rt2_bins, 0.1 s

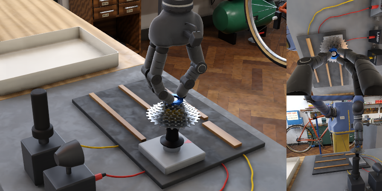R 869 -167 179, 0 0 -100, 95 -30 0, 14, tips 0 -19 176, 15 17 178, -15 18 178. Camera 1470 461 630, -56 -68 -47, -78 63 1

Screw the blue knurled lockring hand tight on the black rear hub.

0 128 128 128 128 128 137 229 128 121 130 128 134 130 128 134 130
